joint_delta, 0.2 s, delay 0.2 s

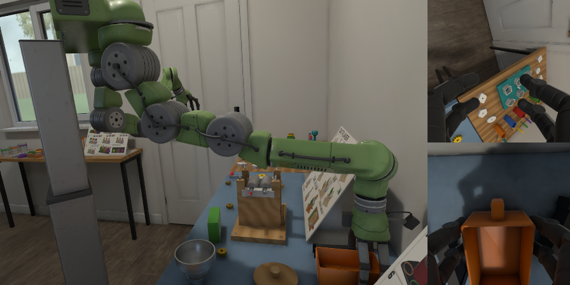R joints 48 31 36 18 148 102 -126, 450 -612 33, 0 0 -100, -70 -72 0, 75, tips 18 -46 147, 18 45 146, -18 45 146, -18 -45 146. L joints 28 -15 74 83 131 133 -49, 510 428 320, 52 28 -81, 72 37 59, 51, tips 19 34 146, 18 -33 147, -18 -34 146, -18 34 146. Torso joints 740. Base. Camera -75 -926 466, 45 87 -21, 88 -47 -8

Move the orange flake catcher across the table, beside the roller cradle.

R500482538503486530486483t500526496i500461491m500461491r500540491 L500500500500500500500501t500500500i500500500m500500500r500501500 B500500500
